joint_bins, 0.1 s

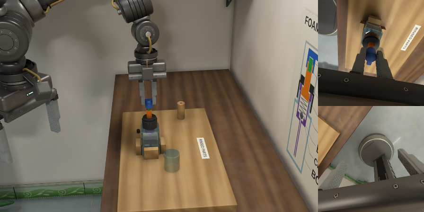R joints 149 25 -123 136 -49 34 -137, 360 -180 343, 0 0 -100, -42 -91 0, 110. L joints 118 36 -123 108 -61 17 -99, 521 254 210, 3 -12 -99, 98 19 0, 22. Torso joints 704. Base. Camera 682 -754 738, -11 87 -47, 99 11 -3

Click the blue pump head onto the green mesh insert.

128 128 128 128 128 128 128 255 127 129 128 128 129 128 127 23 128 128 128 128
